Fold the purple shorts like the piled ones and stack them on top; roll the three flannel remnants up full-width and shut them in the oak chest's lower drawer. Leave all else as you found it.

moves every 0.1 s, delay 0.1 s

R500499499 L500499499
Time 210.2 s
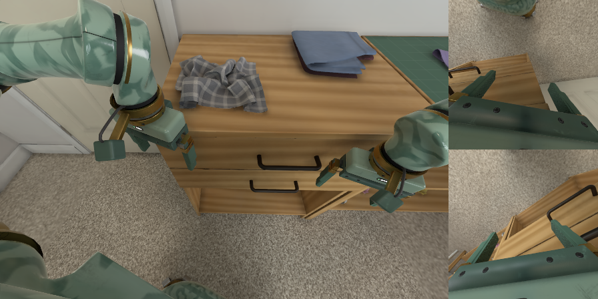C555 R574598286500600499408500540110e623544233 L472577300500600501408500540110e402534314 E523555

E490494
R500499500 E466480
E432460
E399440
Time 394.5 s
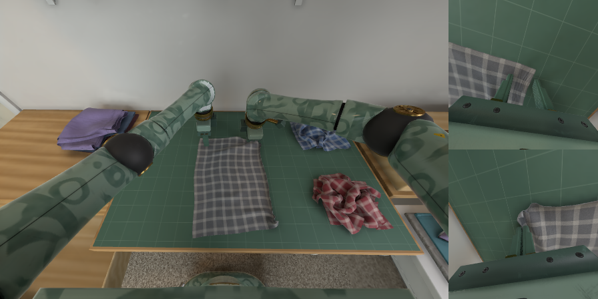C551 R527627363499597526505526404002e581555303 L484631364500600496495504600042e454568301 E500552

hold
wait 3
L500500499
hold
hold
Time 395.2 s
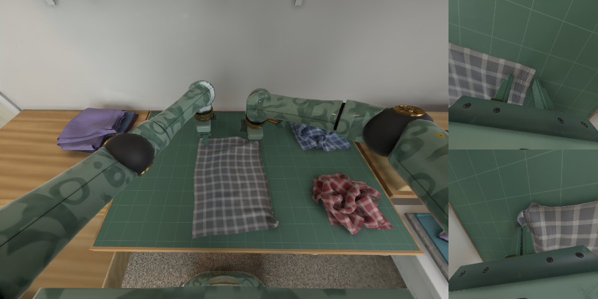C551 R527627363499597526505526404002e581555303 L484631364500600497495503600042e454568301 E500552

L500501499
hold
hold
L500502499
L500503499
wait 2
L500503498500500500496
L500503497
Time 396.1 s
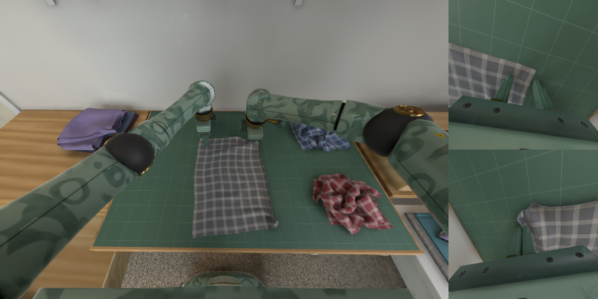C551 R527627363499597526505526404002e581555303 L484631364500600497495503600042e454568301 E500552

L500503497500500500495
L500503497
L500503497500500500496
L500503496
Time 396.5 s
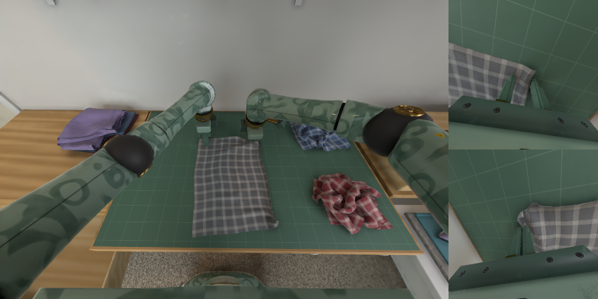C551 R527627363499597526505526404002e581555303 L484631364500600497495503600033e453569301 E500552

L500503496500500500496
L500503496
L500504496500500500496
L500504496
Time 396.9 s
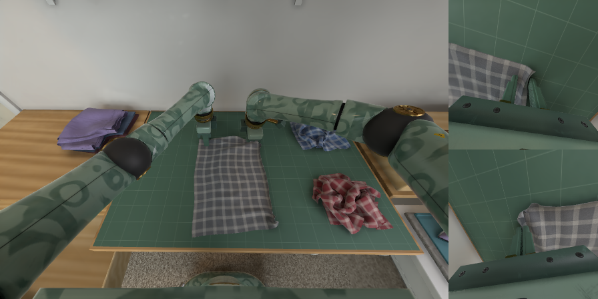C551 R527627363499597526505526404002e581555303 L484631363500600497495503600024e452571300 E500552

L500504496500500500496
L500504495
L500504496500500500496
L500504496
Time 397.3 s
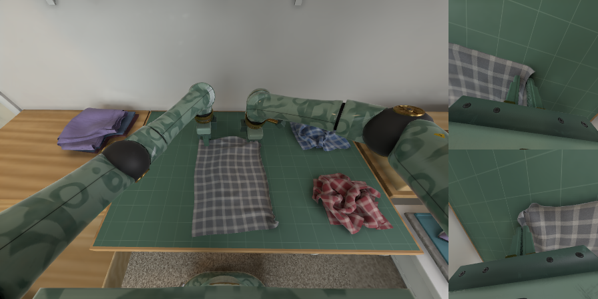C551 R527627363499597526505526404002e581555303 L484631362500600497495503600015e451573299 E500552

L500504496499500500497
L500504495
L500504496500500500497
hold
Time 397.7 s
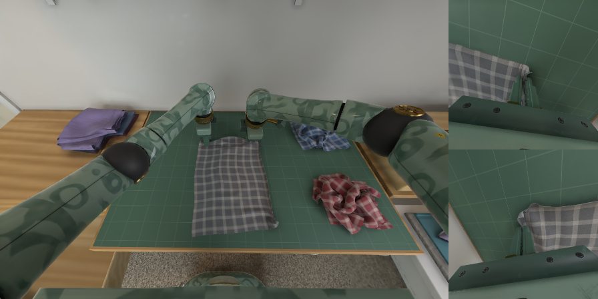C551 R527627363499597526505526404002e581555303 L484631361500600497495503600008e450574299 E500552

hold
hold
R500498499501500500500 L500501497504500500497
R500498498503500500500 L500497496509500500500
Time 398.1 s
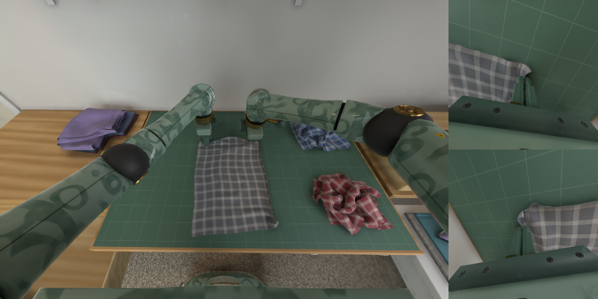C551 R527627363499597526505526404002e581555303 L484631361500600498495502600003e449574299 E500552

R500497497503500500500 L500494496512500500500
R500497496503500500500 L500492497513500501505
R500497497503500500500 L501492498514500501500
R500497497503500501500 L501492498513500500500
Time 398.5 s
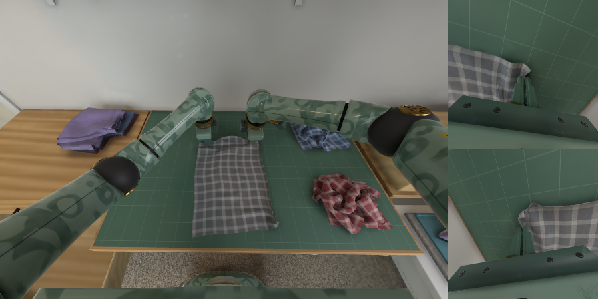C551 R527626362499595530505530405002e583554303 L484629360499599513495487599002e442582295 E500552

R500497497503500500500 L500491498513500500500
R500498497504500500500 L500491498513500501500
R500498496508500500500 L500495496514500501500
R501499494513500501500 L500498494515500501500
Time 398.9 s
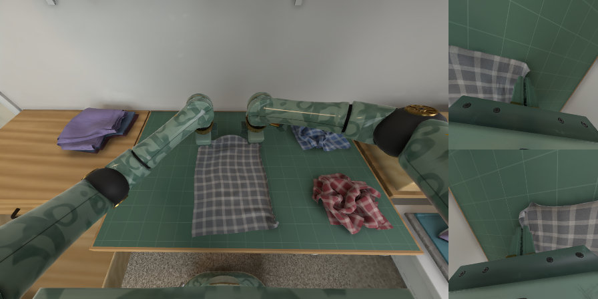C551 R527625361499594534505534406002e585554302 L484625359498595532495468595002e436587291 E500552

R501499492516500501500 L501499492516500501500
R500500492516500501500 L501499492516500500500
R500499492516500500500 L500499492516501500500
R501500492516500500500 L500500492516501501500e485508488
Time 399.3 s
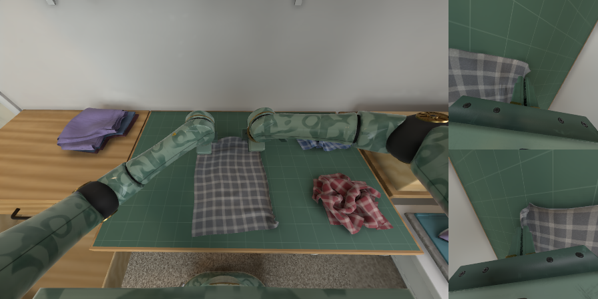C551 R527625359497585553504553415002e591556300 L484625357497585553496447585002e429592285 E500552

R501502492515500501500 L501502492514500501500
R501505492513500501500e505513494 L501505491513500501500
R500506492512500500500 L501507491512500500500
R500507492511500500500 L500507491511500500500
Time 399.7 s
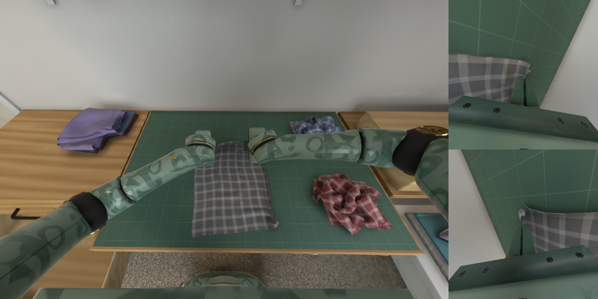C551 R527626355497572569503570428002e594561297 L485625353497572569497431572002e424595280 E500552

R500503495507500500500 L500503495507500500500
L500501498
L500500500
R500501499
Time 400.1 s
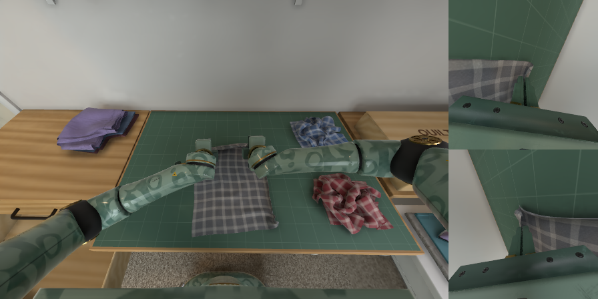C551 R527627353496564577503577436002e595565295 L485627351497564577497423564002e422597276 E500552

hold
hold
R500501494 L500501494
R501502489 L500502489
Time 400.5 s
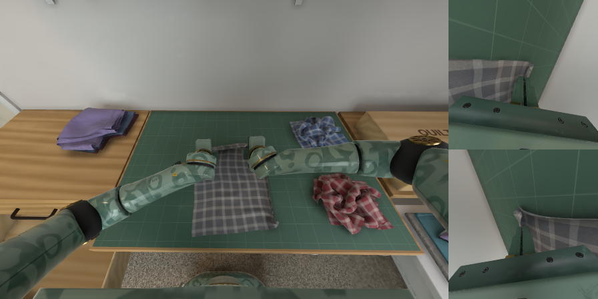C551 R527628353496564576503576436002e595565295 L485627351497564576497424564002e422597276 E500552

R501501491 L500502491
L501500496
hold
hold
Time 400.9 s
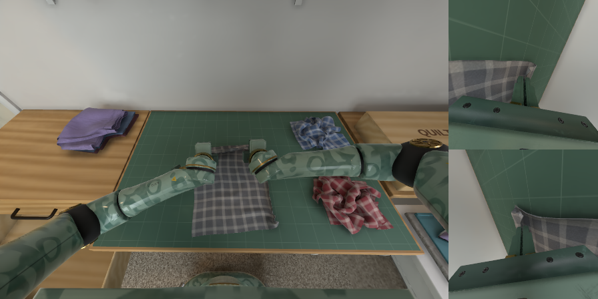C551 R527628350496564576503577436002e596566294 L485628348496564576497423564002e422599275 E500552

hold
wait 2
R500501500
hold
R500500499
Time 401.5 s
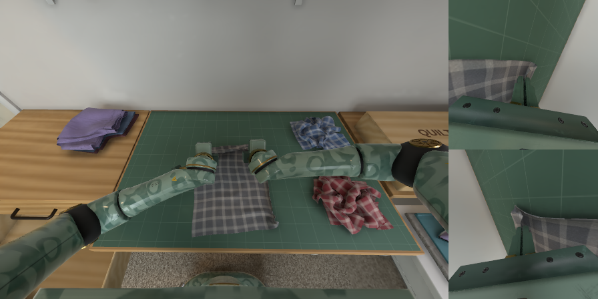C551 R527629350496565576503576436002e596566294 L485628348497564576497424564002e422599275 E500552

hold
hold
R500498500500500500510 L500498500500500500510
R500496499 L500497499
R500494495 L500496494
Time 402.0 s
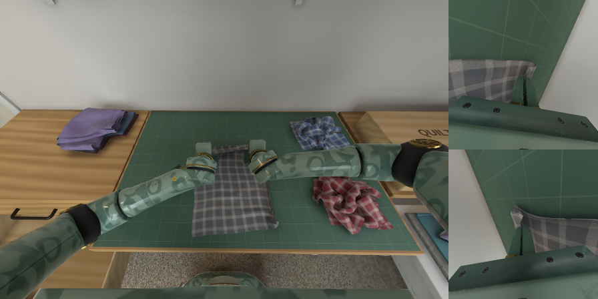C551 R527628350496565576503576436007e596566294 L485627348496564577497423564012e422598275 E500552

R500493491499500500500 L500493491499500500500
R500492490 L500491489498500500500
R500491490499500500500 L500492489
R501491490498500500500 L501492490499500500500
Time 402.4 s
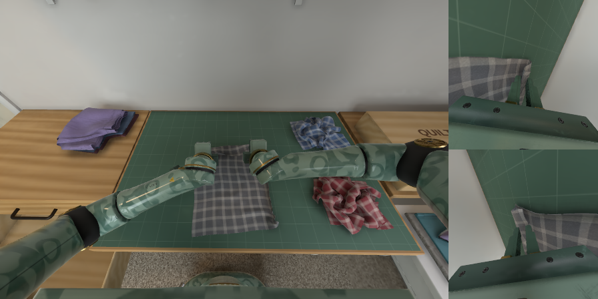C551 R527626347496565576504576435012e597566293 L485625345497566575497424565012e422599274 E500552

R501491490497500500506 L501492491497500500506
R500493495492500500500e500487504 L500492495491500500500
R500494500486501499506 L499493500486499500506
R499494503482500499500 L500493504483499499500
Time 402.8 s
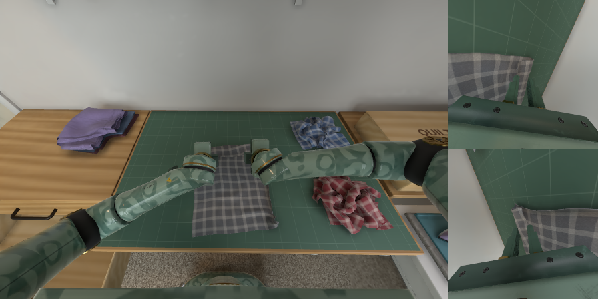C551 R528623344496570572504572430018e599563294 L485622342497570571497429570018e423600273 E500552

R499494503481500499506 L500494504482500499506e517495514
R499492503481500500500 L500493503481500499500e518493515
R499492502483500500500 L500493502483500499500
R499495501489500500500 L500495501489500500500
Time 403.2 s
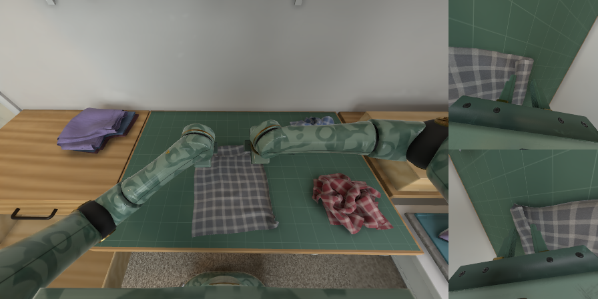C551 R528620345498586551504551414030e597555297 L485620343498586551496449586030e430598278 E500552

hold
R500499499
hold
R501500500499500500500 L500500500499500500500
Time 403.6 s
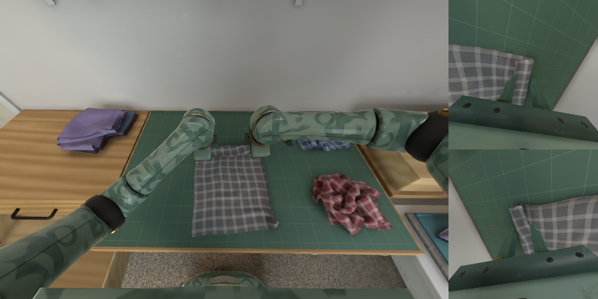C551 R527619346498591542504542409030e595553299 L485619344498591542496458591030e434597280 E500552

R500503504494500499500 L500502504494500499500
R500505509489500499500 L500504508489500499500
R499505511486500499500 L499506511486500499500
R499505510485500500500 L499506511485500500500
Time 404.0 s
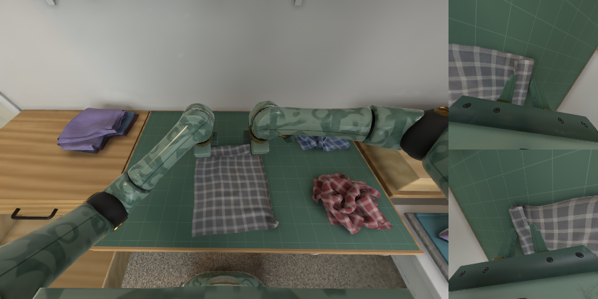C551 R527620348499594535505535406030e593552300 L485620345499594534495466594030e436595282 E500552

R499505509485500500500 L499505510485500500500
R500505510485500500500 L499504510485500499500
R500505510485500499500 L499505510486500499500
R499506509486500499500 L499505510487500499500
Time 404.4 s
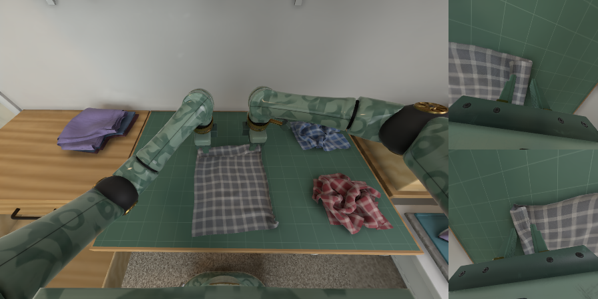C551 R527623352499599513505513401030e585552303 L485622350499599513495487599030e442589289 E500552

R499509505492500500500 L499509506492500500500
R500513502 L500513502
R500516499500500500500 L500515499
R500515499 L500514499
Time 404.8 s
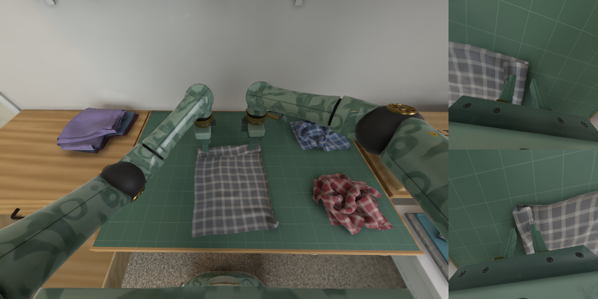C551 R527627354500600500505500400030e577555304 L485627352500600500496500600030e446584293 E500552

R500510500 L500510499
hold
hold
R501499498501500500497 L500500498500500500497
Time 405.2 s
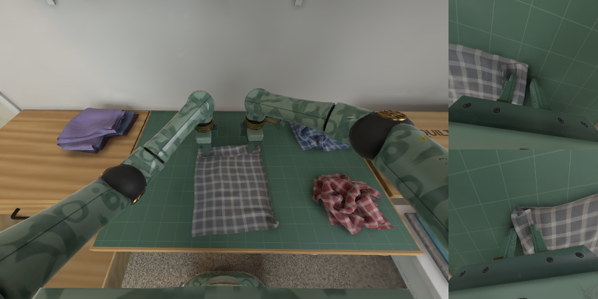C551 R527631354500600500505500400030e576558304 L485631352500600500496500600030e446585292 E500552

R501499496 L500500497
R500499495500500500497 L500499495500500500497
R500500496500500500497 L500499495
R500500495500500500497 L500500495500500500497
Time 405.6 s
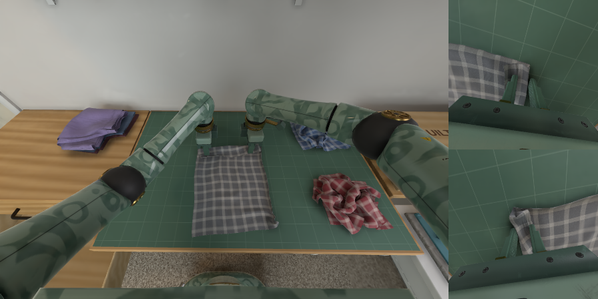C551 R527631353500600500505500400026e577557303 L485631351500600500496500600024e445586292 E500552

R500500495500500500497 L500500495
R500499497500500500497 L500500497500500500497
R500499499500500500497
R500500499500500500497 L500499500500500500497
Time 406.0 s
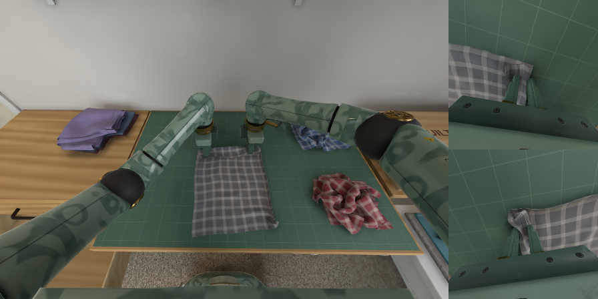C551 R527631352500600500505500400020e578557303 L485631350500600500496500600018e445587291 E500552

R500500499500500500497 L500499499
R500500499500500500497 L500500499500500500497
R500499499500500500497 L500500499
R500500499500500500497 L500499499500500500497
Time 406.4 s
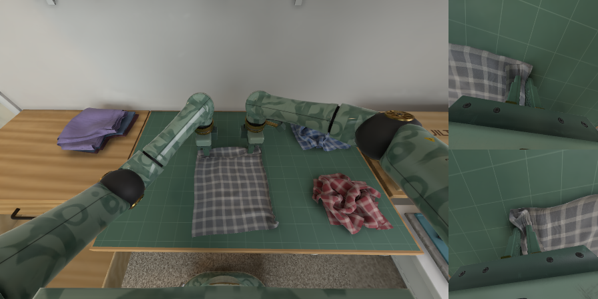C551 R527631352500600500505500400014e579557303 L485631350500600500496500600012e445587290 E500552

R500500499500500500497
L500500499500500500497
R500499499500500500497
L500500500500500500497
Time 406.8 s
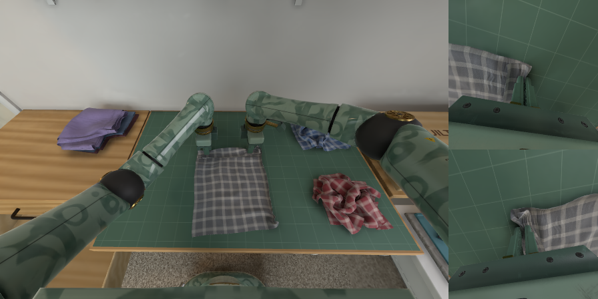C551 R527631351500600500505500400009e579557303 L485631349500600500496500600003e445587290 E500552

R501500500500500500497
hold
L500499499500500500507
R500500500500500500507
